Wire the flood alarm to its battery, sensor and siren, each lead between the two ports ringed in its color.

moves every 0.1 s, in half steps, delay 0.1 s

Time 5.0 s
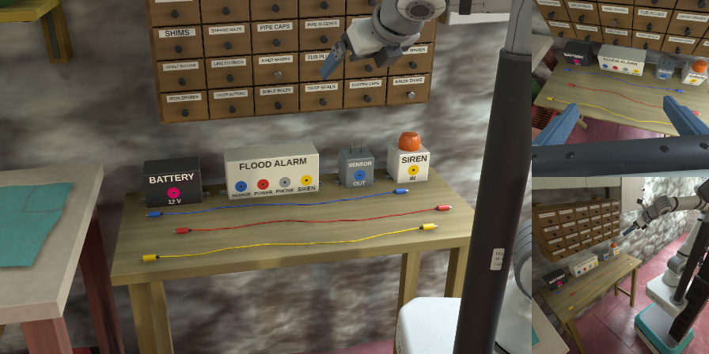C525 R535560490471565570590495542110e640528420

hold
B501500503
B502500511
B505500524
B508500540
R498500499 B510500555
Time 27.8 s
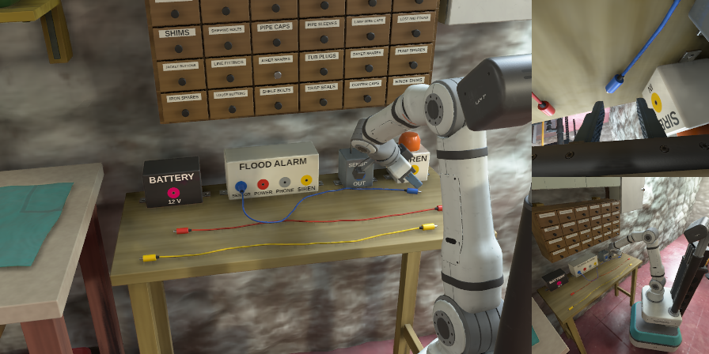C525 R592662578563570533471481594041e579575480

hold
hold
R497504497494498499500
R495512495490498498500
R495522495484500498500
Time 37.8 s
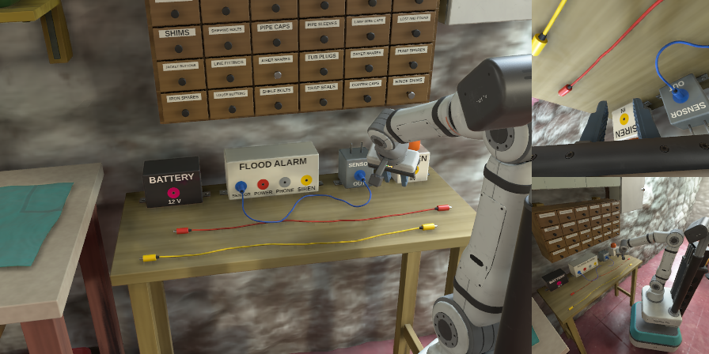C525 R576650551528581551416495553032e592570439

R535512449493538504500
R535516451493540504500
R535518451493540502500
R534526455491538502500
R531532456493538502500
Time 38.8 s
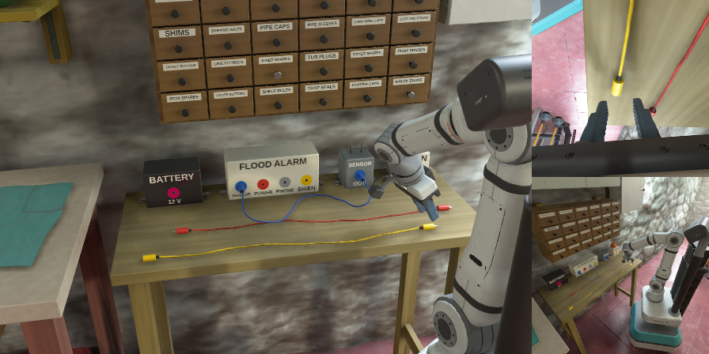C525 R590662530546587518463500593032e591570441

R500504500500502500500
hold
hold
R498514500
R498526500500500502500
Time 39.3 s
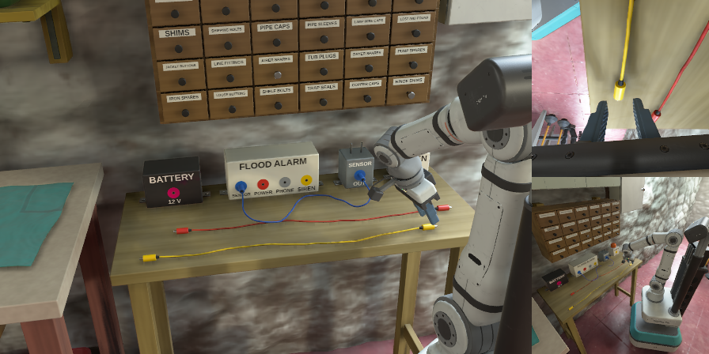C525 R590663530546587518464500593032e591570442

R498530500
R498524500500498502500
R500516500
R500508500
R500504500
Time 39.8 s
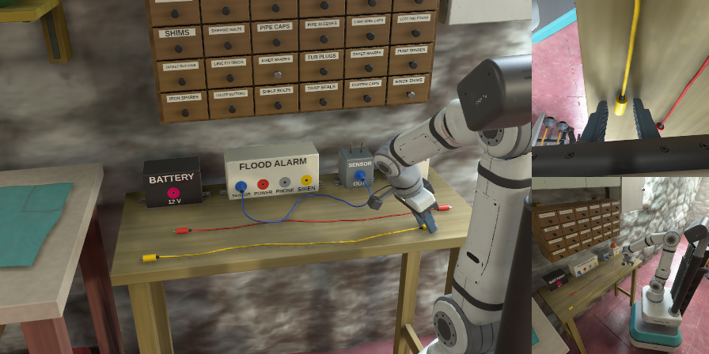C525 R590669530545588518463500593032e590570444

hold
hold
hold
R500500500500500500468
hold
hold
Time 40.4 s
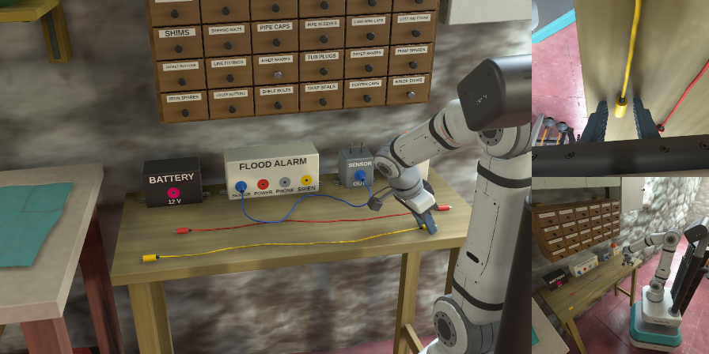C525 R590669530545588518463500593019e590570445

hold
hold
hold
R500490500500498500500
R502474500500494500500
R503460505500486500500
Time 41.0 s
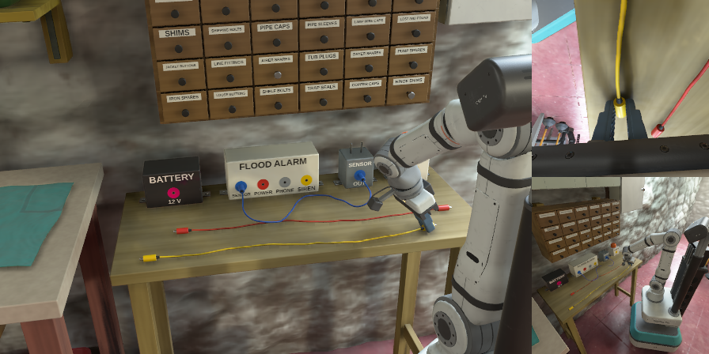C525 R590668530544588518462500593013e590570443

R503452513500474500500
R506452524500468498500
R508456533500464498500
R510464544500462498500
R513470548500462500500
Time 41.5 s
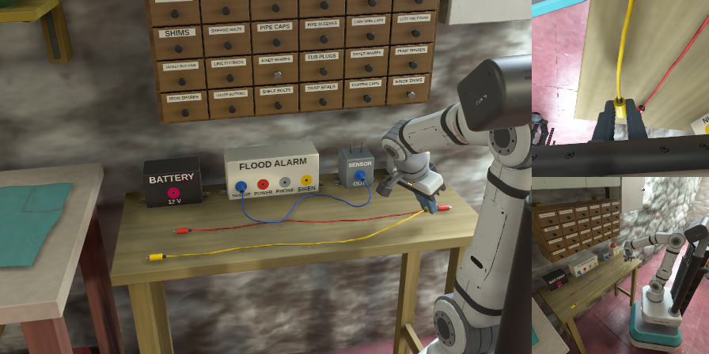C525 R591657536539588529440500580013e592571436

R512478552500464500500
R511486556500464500500
R510494558500462500500
R510498558502462500500
R509500556502462499500
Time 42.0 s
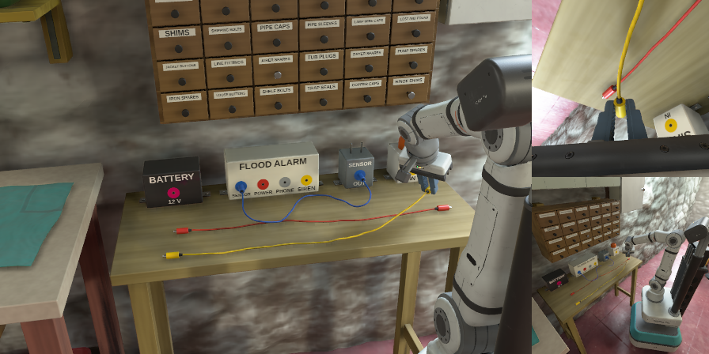C525 R594653551525588540415500553013e589570441

R509502556502464499500
R507506555500464500500
R507510557500462500500
R505512557500462498500
R505514555500462498500
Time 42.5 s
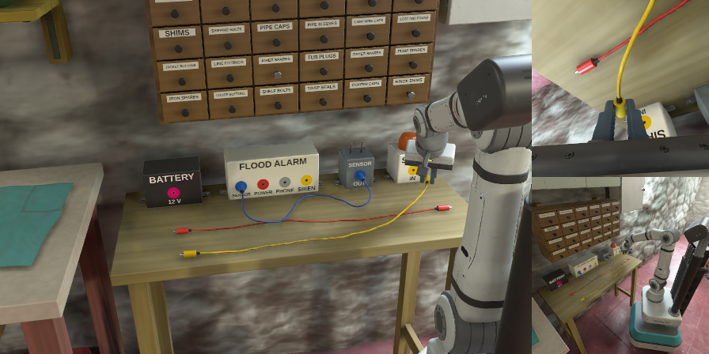C525 R596655565512588546403500526013e588570452

R504516552500462500500
R503518554502462500500
R500520549502464500500
R498520543500468498500
R496516532500476498500
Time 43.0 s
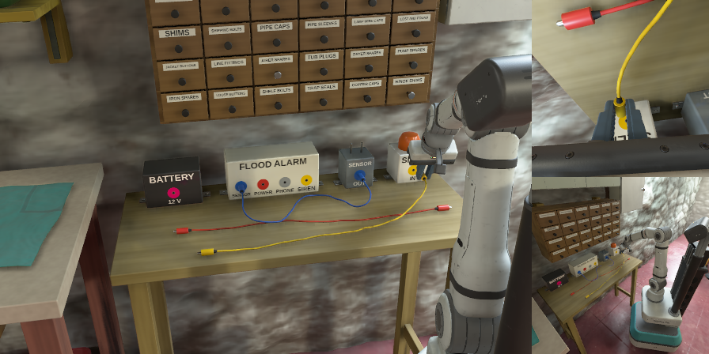C525 R597659578497588548400500493013e590571466

R497512522500484500500
R500506510500490500500
R499502504
hold
hold
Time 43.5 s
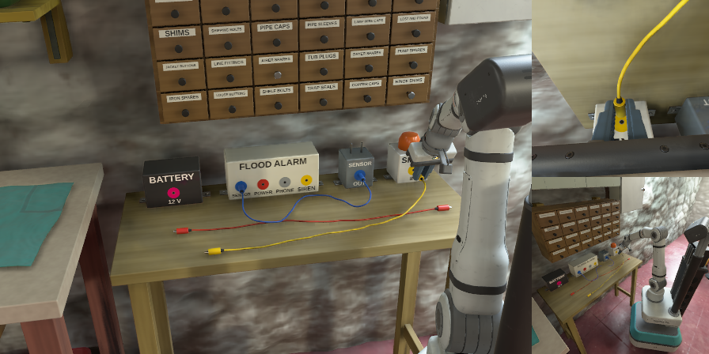C525 R596661582492588547402501483013e590572470

hold
R500500508500502500500
R500500518500504500500
R499500520500504500500
R498500516
R497500514
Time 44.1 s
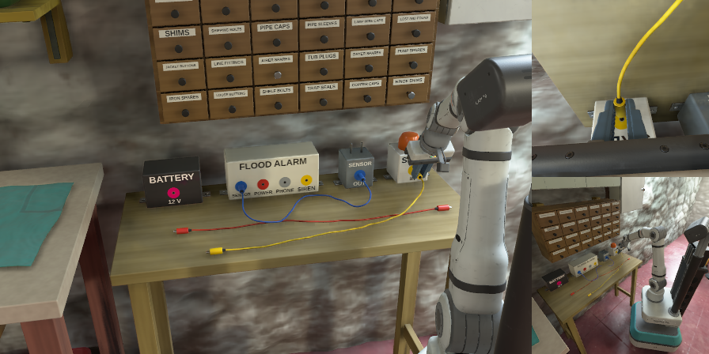C525 R596661585493588547401501485013e591572473

R497500514
R499500514
R498498516
R497500520
R496500524
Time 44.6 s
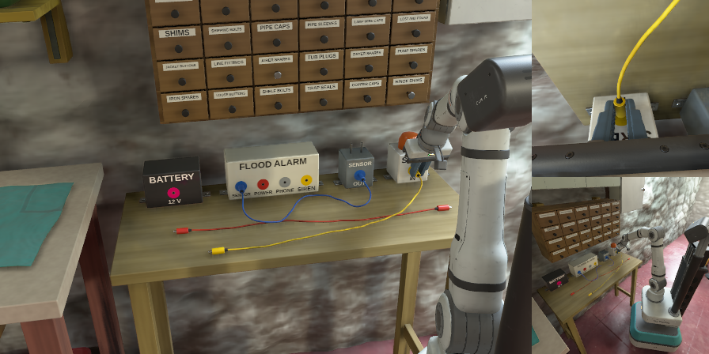C525 R595662588493588546401500485013e591573476

R497500522504500501500
hold
hold
R498500508
R500500502
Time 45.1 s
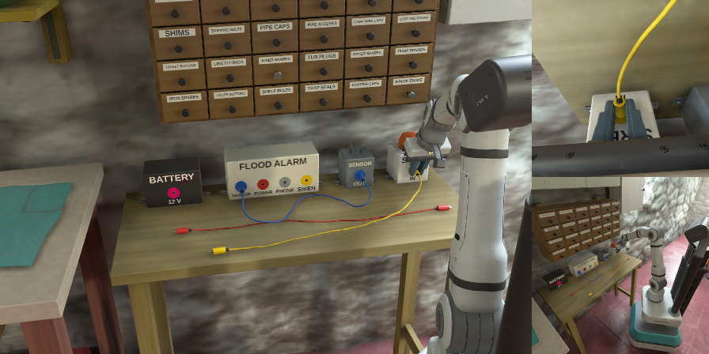C525 R595662589493588546401500485013e591573477

R500500498
R501500496
hold
hold
R500500500
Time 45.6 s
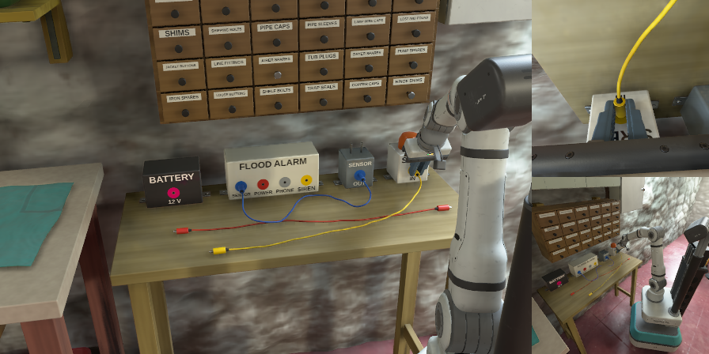C525 R595662589493587548401500485013e591573476

hold
hold
hold
R500500500500500500519
hold
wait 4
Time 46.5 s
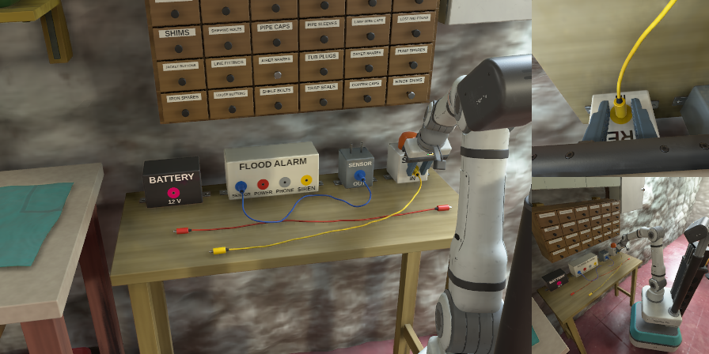C525 R595662589493587548401500485032e591573476

R498494493
R493482480500498500500
R478470464500492500500
R453464449500484500500
R428466439500476500500
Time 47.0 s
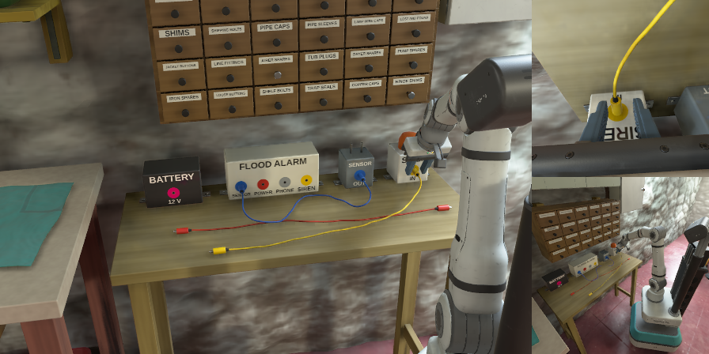C525 R592658584491587548402500481032e589571468

R415472436501472502500
R409478436501470502500
R404484437500470502500
R402488439500468502500
R401490441500470502500
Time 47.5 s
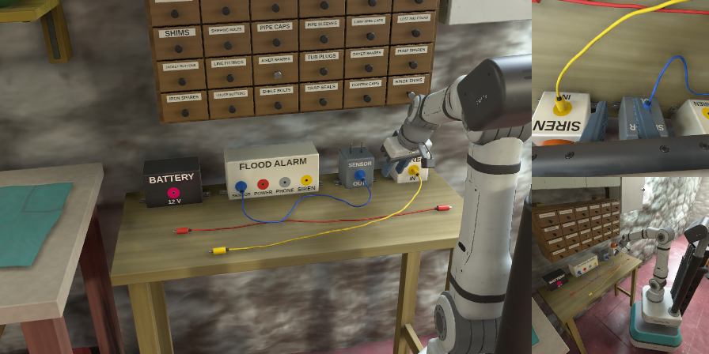C525 R567651566477587544411500455032e588570453

R401492443501470502500
R401494443501470502500
R401496443500470502500
R398498444500470502500
R398500444500468502500
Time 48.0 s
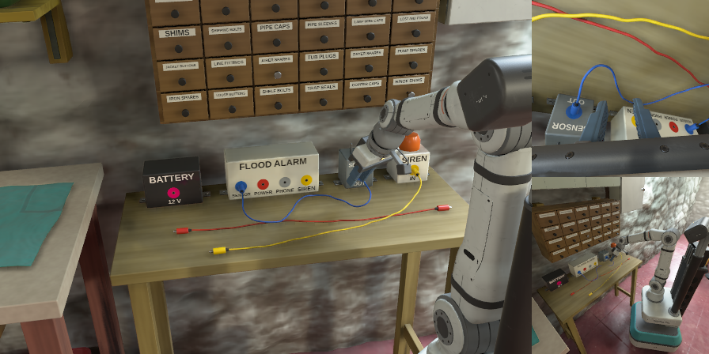C525 R541650552466586537426499433032e589570446

R398500444501468502500
R398502444501470502500
R398504444500470502500
R398504446500470502500
R398504446501470502500
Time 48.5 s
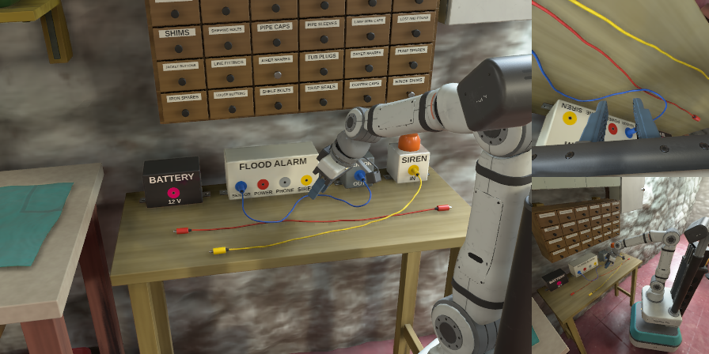C525 R518650539457586528444500417032e589570448

R398508446501470502500
R398510446500470502500
R397510448500470502500
R398514446500470502500
R399516449501470504500
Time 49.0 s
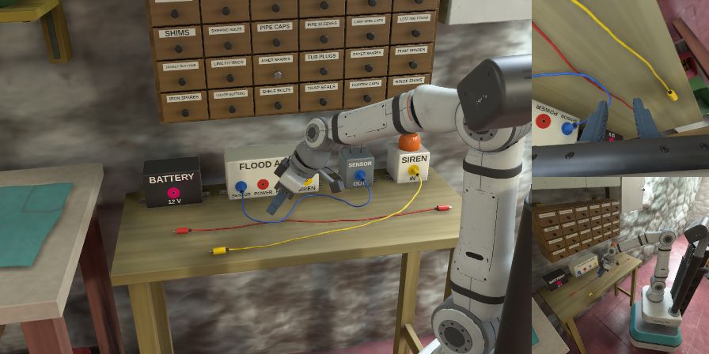C525 R492653525450585517468500405032e582570455

R399520449501470504500
R405524450501470502500
R416532457500472502500
R436532468500478502500
R459530482500486502500
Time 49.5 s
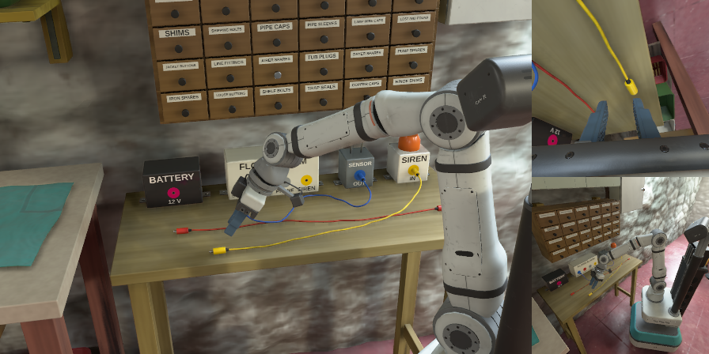C525 R469659512446584504493500400032e569572462

R480522491500492502500
hold
R500502500
hold
R500500500
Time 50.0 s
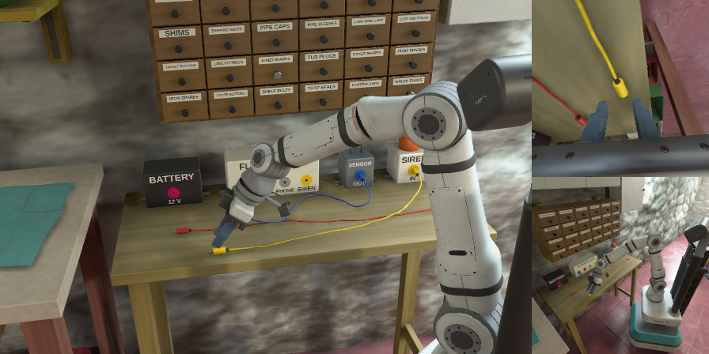C525 R465663511446584501498500400032e567573464

R500506500
R503518497500498498500
R505528497
R504530499
R502524500
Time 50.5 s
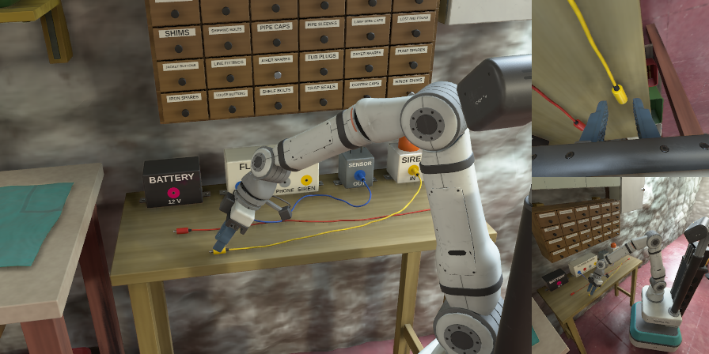C525 R465667510446584501499500400032e565573465

R500514500
R500506500
R500502500
hold
hold
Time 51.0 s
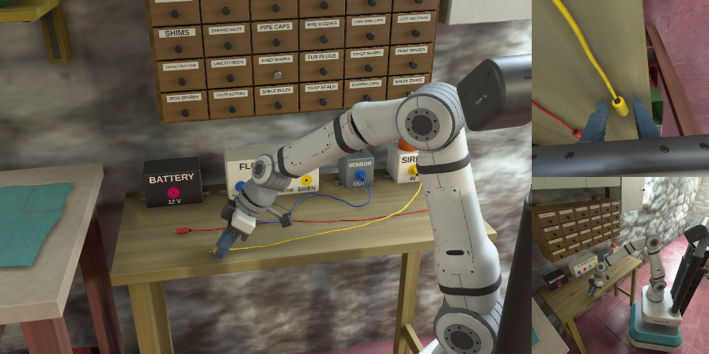C525 R466670510446584501499500400032e564574465

R500500500500500500468
hold
hold
hold
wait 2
R502492500500502500500
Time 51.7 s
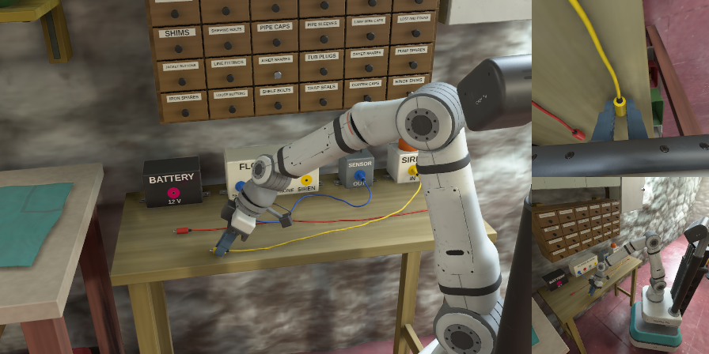C525 R466670510446584501499500400013e564574465

R506476501500506500500
R513458505500512500500
R525448516500524500500
R538448530500534500500
R549456543500538500500
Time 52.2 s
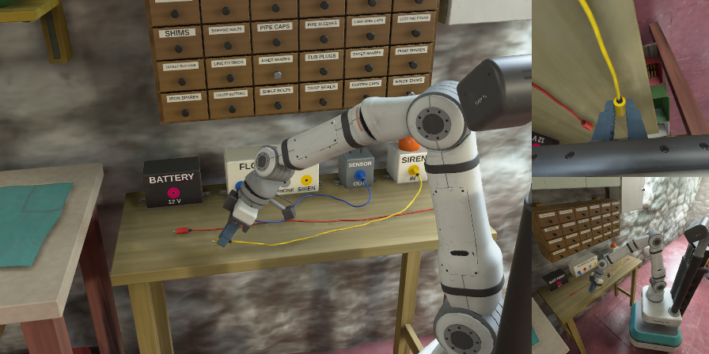C525 R470660514447584510483500402013e572572461

R556466551500538500500
R559474554500538500500
R560480556500540500500
R560488558500540498500
R560492558500540498500
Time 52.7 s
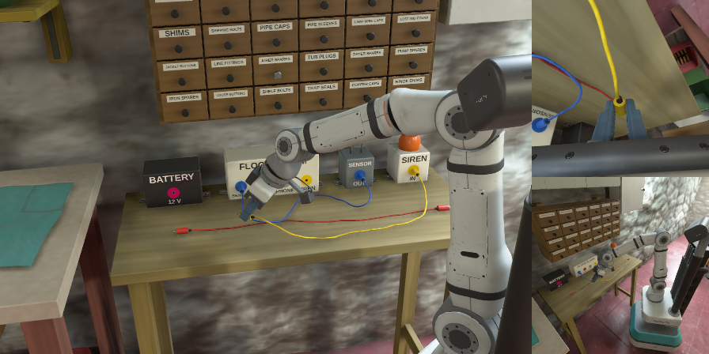C525 R484653526452584525453500412013e580570456

R562496558500538500500
R561498560502538500500
R559502560500540500500
R559504560500540498500
R559506562500540498500
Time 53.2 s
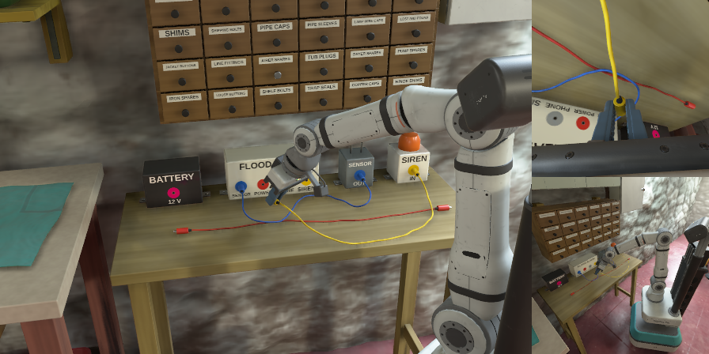C525 R501653543465584541423500436013e582570456

R557508561500538500500
R555512563500538500500
R555514563500540500500
R552518564502540500500
R546520563502538500500
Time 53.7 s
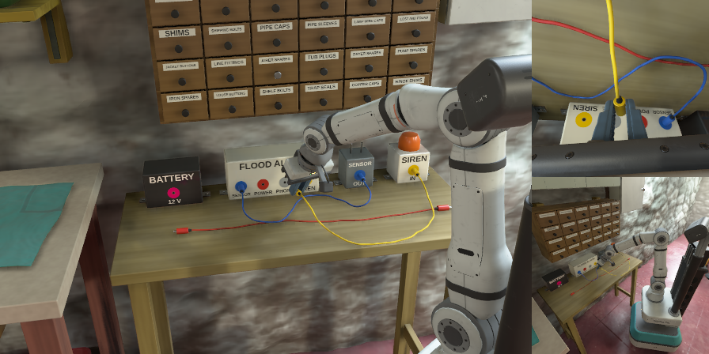C525 R514656557480584550407500463013e579571461

R535522558500534500500
R523520549500528498500
R513516532500518498500
R506510518500510500500
R502504507
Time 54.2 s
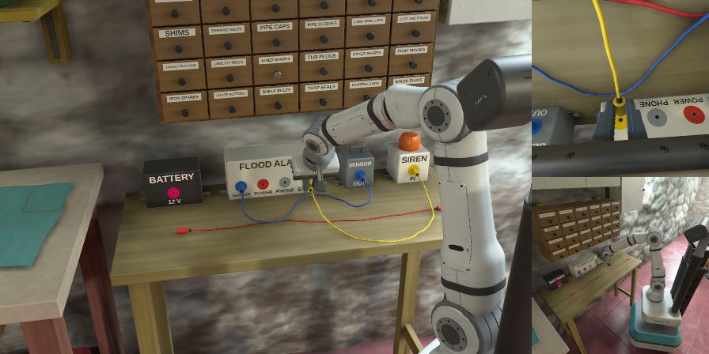C525 R521661569493584554401500486013e574573469

R500500502500502500500
hold
hold
R499500514500496500500
R497500528500494500500
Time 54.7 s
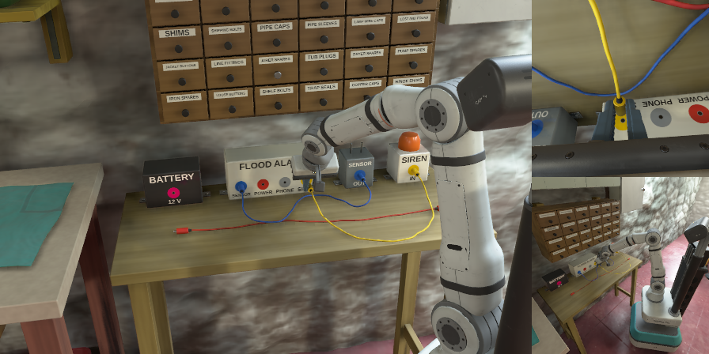C525 R521661570493584554401500487013e573573470

R497500530
R497500520502498500500
R497498512
R497500512
R499500514
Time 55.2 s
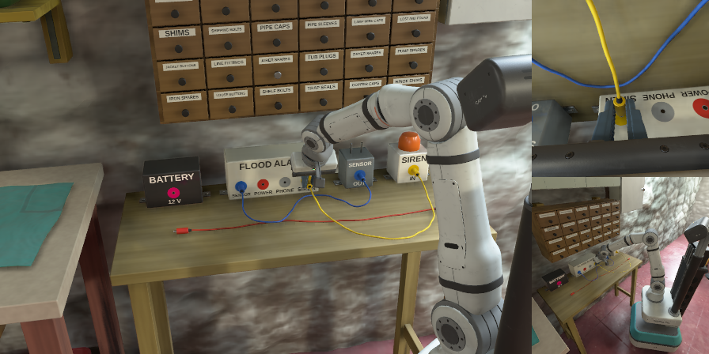C525 R520661576492584554401500485013e572574474

R498500516
R497498520
R496498524
hold
hold
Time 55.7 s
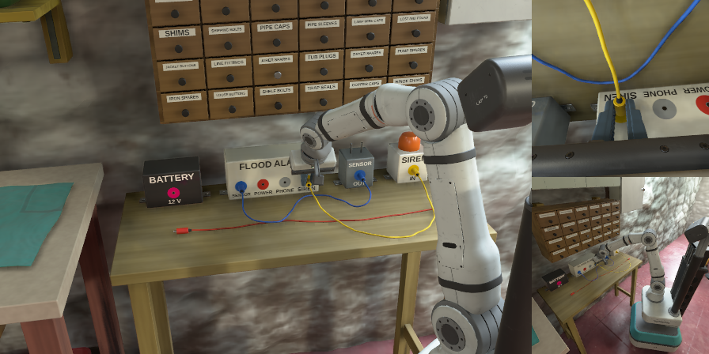C525 R520661578492585553401500485013e571575476

R498498508
R500498502
R500498500
R500498498
R501498496
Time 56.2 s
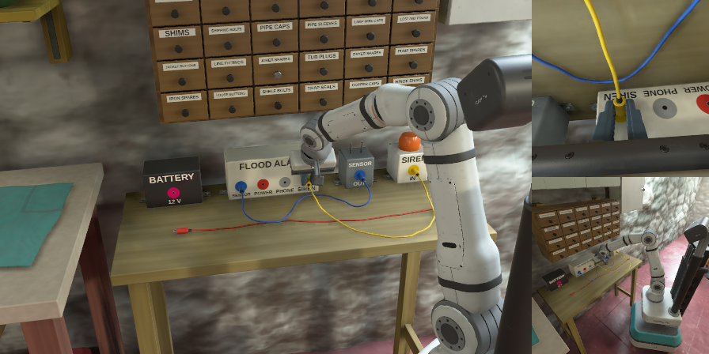C525 R520661578492584554401500485013e571574475

R501498496500500500500
hold
hold
R500498500500500500500
hold
hold
hold
R500500500500500500519
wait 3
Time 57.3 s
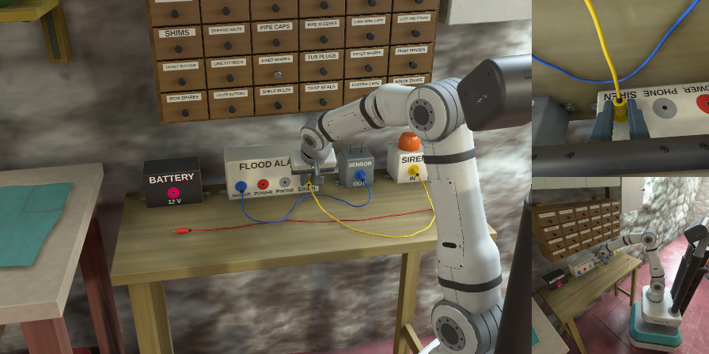C525 R520661578492584554401500485030e571574475

hold
hold
R500498498
R497486487500498500500
R490472473500494500500
R471462458500482500500
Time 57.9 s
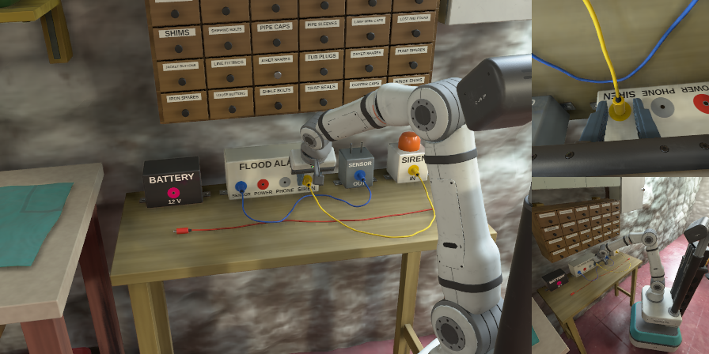C525 R519658575490584553402500481032e572574473

R449460448498470500500
R431466444499462498500
R421474446499460498500
R414482448498460500500
R412486449498460500500
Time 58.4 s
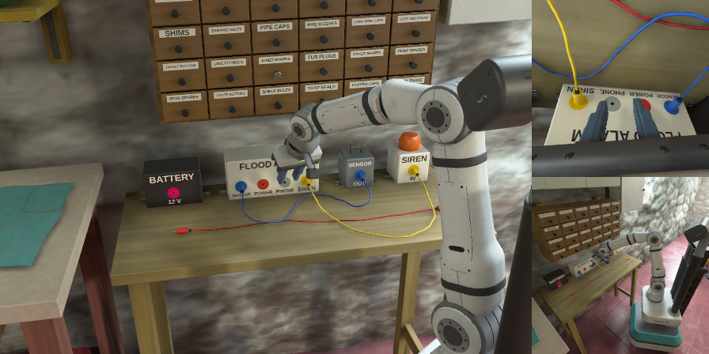C525 R502651562476585547412501453032e573572467

R411492451498460500500
R409498453499458498500
R408500455498458500500
R408502455498460500500
R410504455498460500500
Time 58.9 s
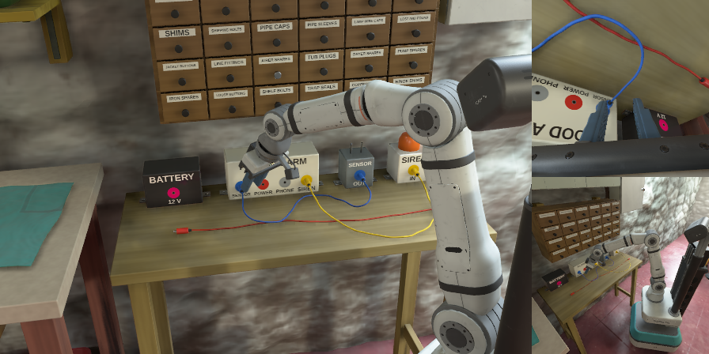C525 R476650549461586533437502422032e566574469

R408508455498460500500
R410512457498458500500
R409516459498458500500
R411520460500460500500
R413526460500460500500
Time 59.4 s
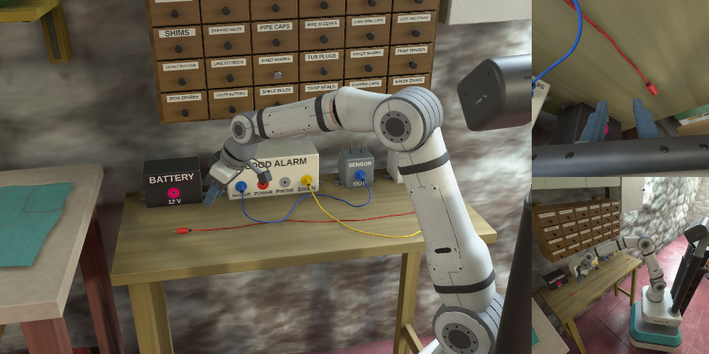C525 R454654539454587518466501406032e554579475

R424532465498462500500
R439538473498468500500
R461534482500476500500
R480528491500484500500
R495514497
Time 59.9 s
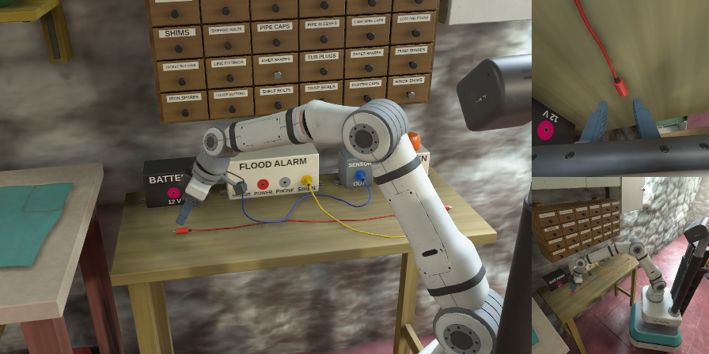C525 R441663533452587505491501400032e543585480

hold
hold
R500500500
R500502500
R500512500
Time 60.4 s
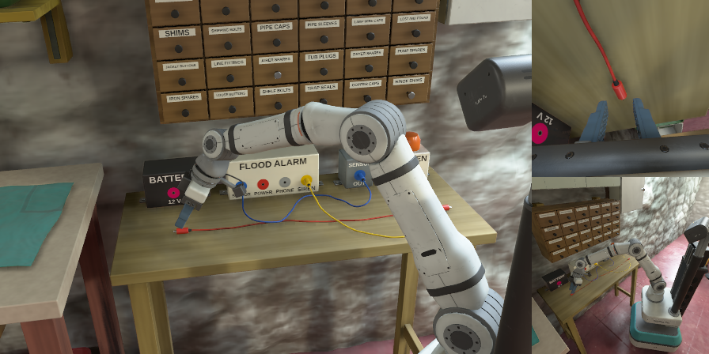C525 R441663533451587505491501400032e543586480

R502526500
R502532500
R502526500
R500518500
R500512500
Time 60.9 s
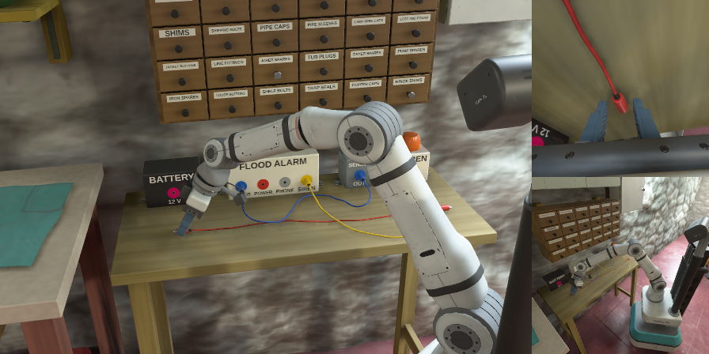C525 R441669533451587505491501400032e542587481

hold
hold
R500500500500500500468
hold
hold
hold
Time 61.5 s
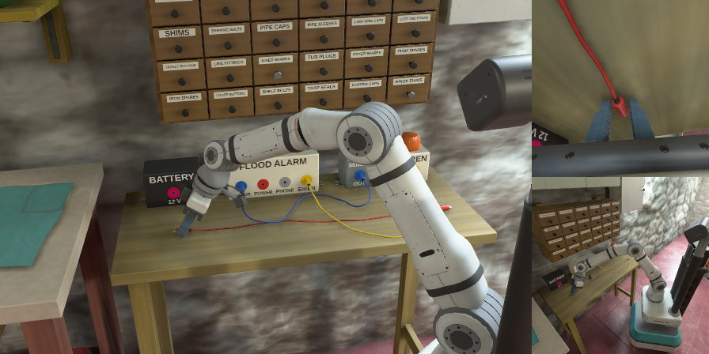C525 R441670533451587505491500400014e542587481

hold
hold
R500496500
R500482500500506500500
R500468500500514500500
R500462500500526500500
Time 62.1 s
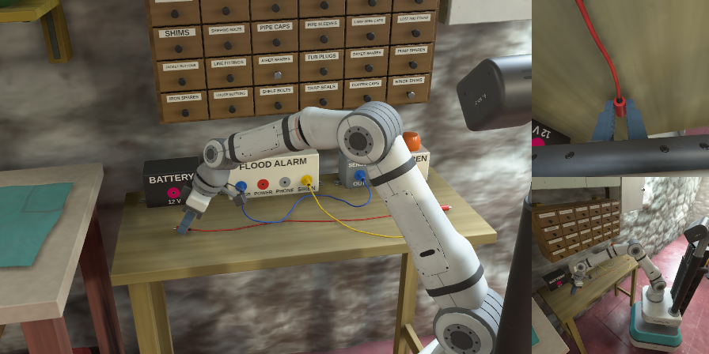C525 R441666533452587507487500401013e543586480

R497462503500534500500
R497460505500540500500
R496460509500540500500
R493466513498540500500
R489470518498542501500
